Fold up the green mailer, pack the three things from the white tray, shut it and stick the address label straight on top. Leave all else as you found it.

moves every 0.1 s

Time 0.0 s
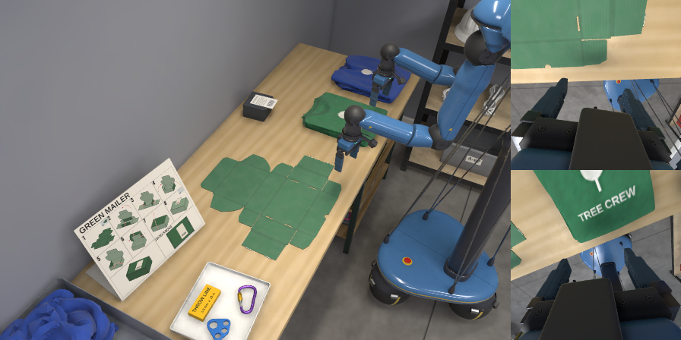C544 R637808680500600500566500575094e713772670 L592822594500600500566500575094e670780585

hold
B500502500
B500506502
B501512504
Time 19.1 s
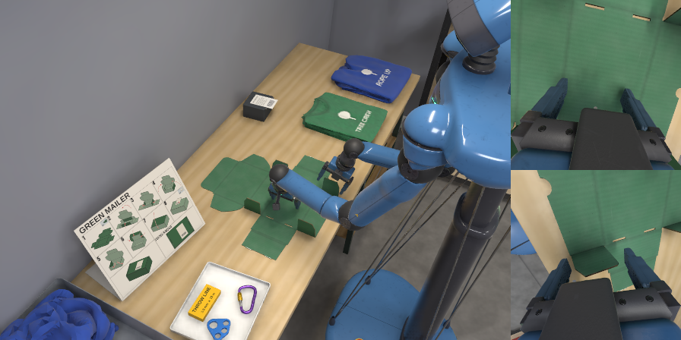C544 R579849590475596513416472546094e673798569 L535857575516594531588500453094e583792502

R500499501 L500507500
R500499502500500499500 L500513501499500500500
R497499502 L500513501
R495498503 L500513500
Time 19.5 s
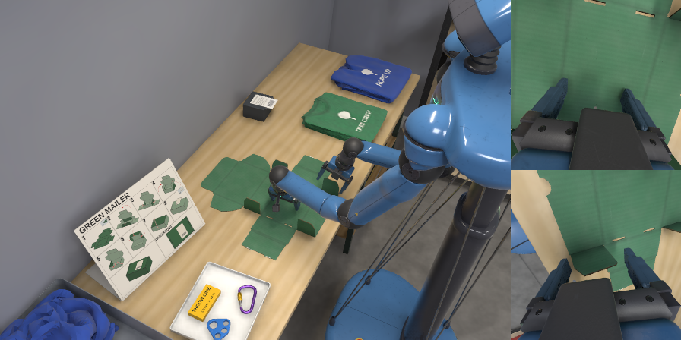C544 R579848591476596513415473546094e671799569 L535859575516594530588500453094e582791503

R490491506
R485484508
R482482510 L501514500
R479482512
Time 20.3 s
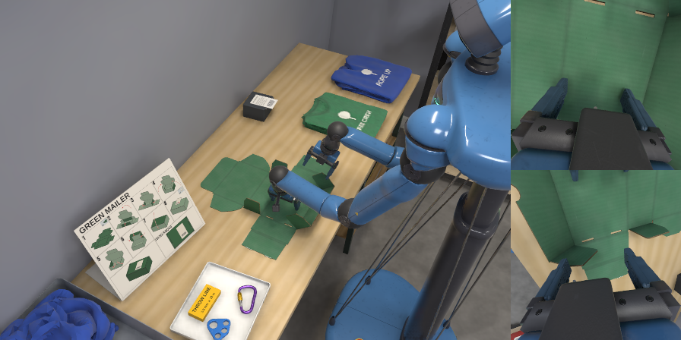C544 R564836599477596513415474546094e653799573 L535859575516594530588500453094e581791503

R496505499
R518510482
R527517468
R524522461
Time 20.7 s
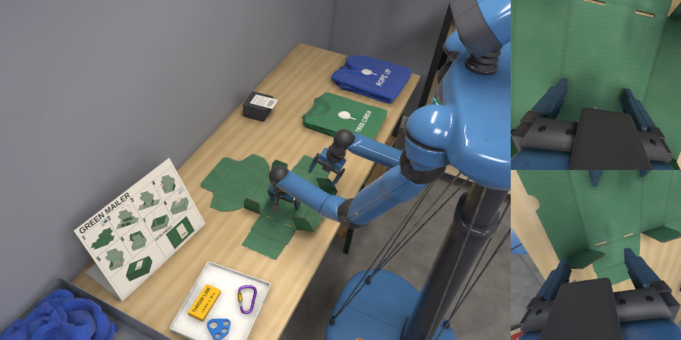C544 R572840589477596513415473546094e660800571 L535859575516594530588500453094e581791503

R512529456
R500535456
R491535467
R487531480
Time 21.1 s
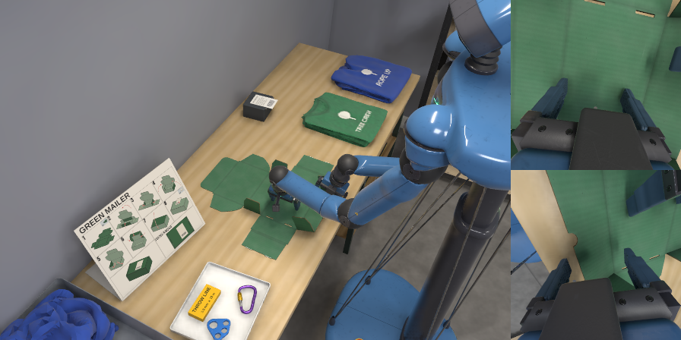C544 R572854572476596514416472546094e665799572 L535859575516594530588500453094e581791503

R487518493
R489506502
R492498504
R494494503
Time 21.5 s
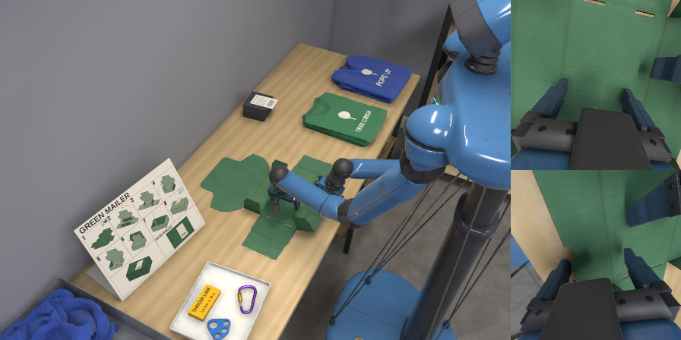C544 R568856572476596514415472546094e661799572 L535859575516594530588500453094e581791503

R494488503
R491484505
R487482507
R484481509
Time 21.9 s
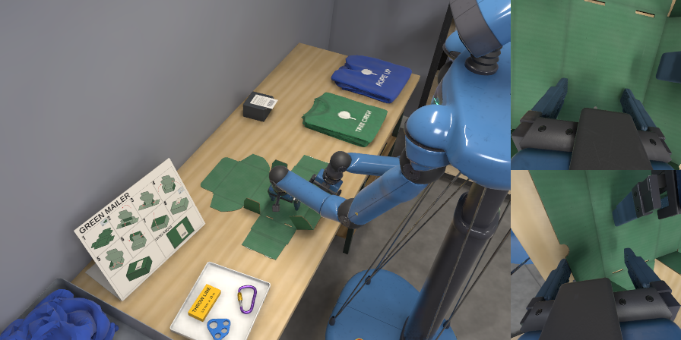C544 R565849573477596513415473546094e659800572 L535859575516594530588500453094e581791503

R479483512
R476488514
R474493514
R475497513
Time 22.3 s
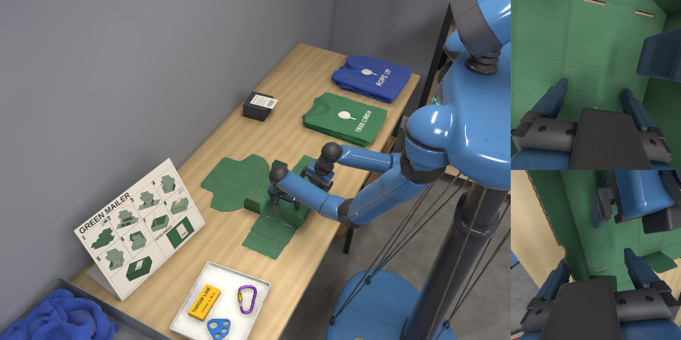C544 R558843577477596513415474546094e650799571 L535859575516594530588500453094e581791503

R480502511
R486507508500500501500
R491514505499500498500
R493519504498500495500
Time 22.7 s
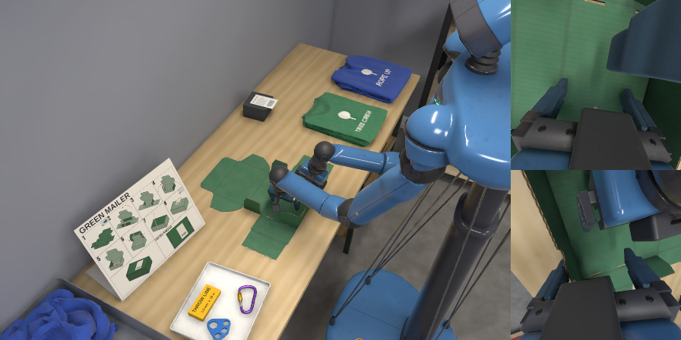C544 R553846580480597511414477546094e644798572 L535859575516594530588500453094e581791503

R495526504496500492500
R496532503493500488500
R496535502493500487500
R495534503494501488500 L501512500
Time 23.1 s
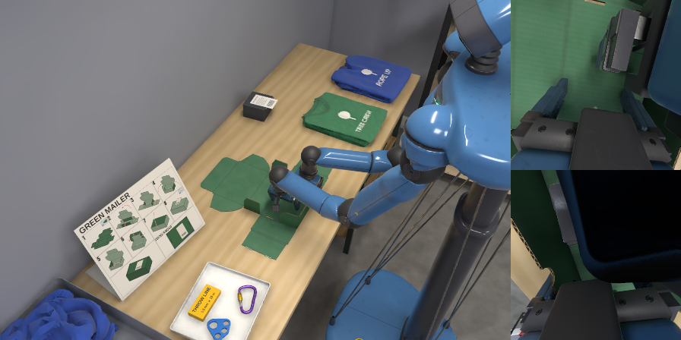C544 R552859581497600502412497547094e634796573 L535859575516594530588500453094e581791503

R496522502496500492500 L501505500
R498501501500500500500 L498502501500500500500
hold
hold
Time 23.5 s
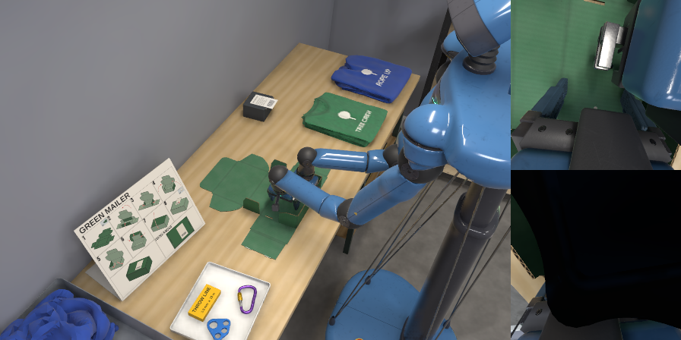C544 R551861581499600501412499548094e631795574 L534859576516594530588500453094e581791503

hold
hold
hold
R498500502499500498500 L500504500
R496499503499499498500 L500506500
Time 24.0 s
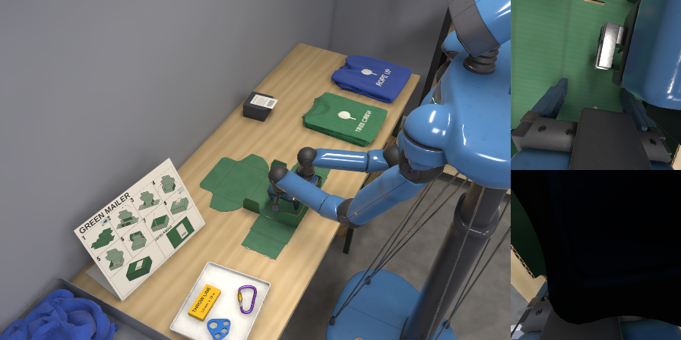C544 R551860581500600500412499547094e631795574 L534859576516594530588500453094e581791503

R496502503499499498500 L501507500
R497505502498500497500
R498507502
R498509502 L501506499
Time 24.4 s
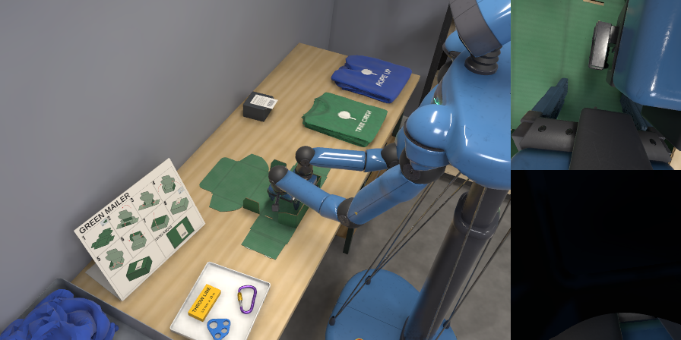C544 R551860581501600499411501547094e629794574 L534859576516594530588500453093e581790503

L501502499
L498496500
L484487505499500501500
L467481509497500502500
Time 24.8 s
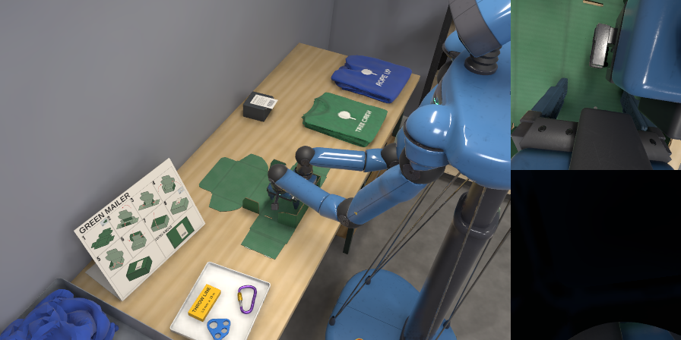C544 R551860582500600500412500547094e629794574 L532856576515594530588501453094e580790504

L450486512493500506500
L441494510490499510500
L446500491488499512500
R500509501 L458503470488499512500
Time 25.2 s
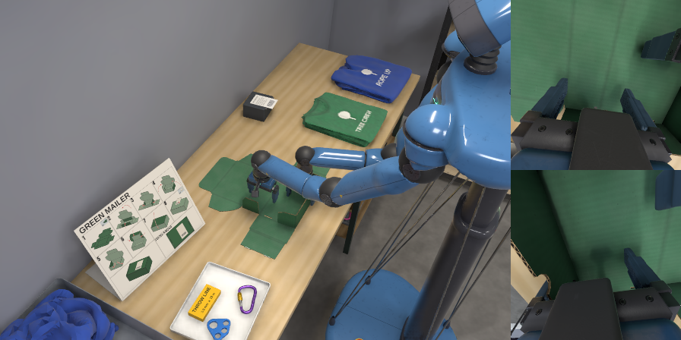C544 R550860582500600500412500547094e629794574 L510852577503599516588505453094e566778515

L471503465490499510500
L482502472492499508500
L490502485
L496503496498500501500
